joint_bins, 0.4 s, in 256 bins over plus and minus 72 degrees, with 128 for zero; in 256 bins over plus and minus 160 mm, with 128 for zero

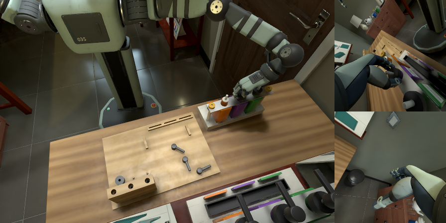R joints 169 37 41 88 78 -26 -37, 475 -329 1239, 1 1 -100, 96 -29 0, 81, tips 13 -10 103, 18 89 104, 3 90 105, -11 90 102. L joints 128 66 -7 42 -43 -94 -92, 384 580 944, 0 1 -100, -17 99 1, 29, tips 14 -18 105, 20 -60 106, 4 -60 105, -9 -35 47. Torso joints 698. Base. Camera 812 277 1536, -54 1 -84, 7 100 -3

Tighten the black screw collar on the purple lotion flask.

128 128 128 128 128 128 128 255 128 128 128 128 128 128 128 128 128 128 128 128 156 124 79 149 98 173 178 106 127 131 128 129 125 128 129 126 128 128 128 128 128 128 128 128
